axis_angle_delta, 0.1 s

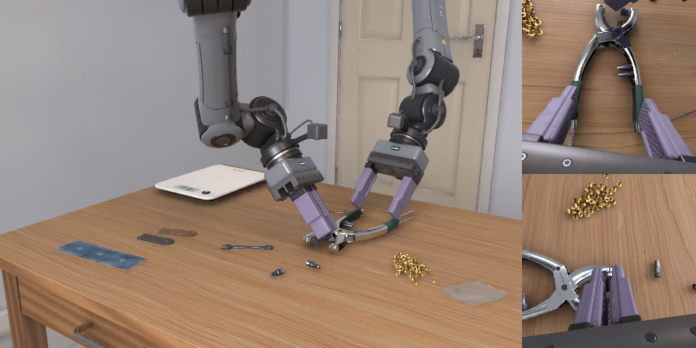R 214 -129 38, 64 -16 -75, -7 -99 15, 10. L 252 28 36, -21 -64 -74, -95 31 0, 72. Base. Camera 525 -923 366, -46 85 -27, 88 47 -1

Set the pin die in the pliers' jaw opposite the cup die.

right position: 0.0 0.0 -1.1; rotation: 0.57 0.50 0.65 0.1; gripper: 0.0
left position: 0.2 0.3 -0.5; rotation: 0.90 -0.33 0.27 0.9; gripper: 7.2
base: 0.0 0.0 0.0
